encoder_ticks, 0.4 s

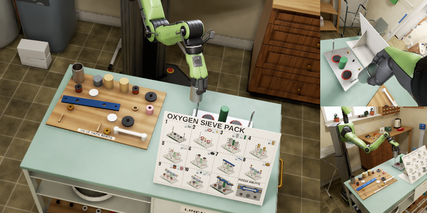R joints 49 14 85 -99 15, 665 -290 246, 0 0 -100, 92 -38 0, 44, tips 15 17 124, 24 75 125, 7 76 125, -10 43 56. Torso joints 757. Base. Camera 1471 -1108 1500, -50 39 -78, 58 81 4
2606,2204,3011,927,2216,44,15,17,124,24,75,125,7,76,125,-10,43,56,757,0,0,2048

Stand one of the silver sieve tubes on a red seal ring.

2596,2138,2899,1064,2147,30,16,35,121,23,66,124,6,68,123,-10,43,56,757,0,0,2048
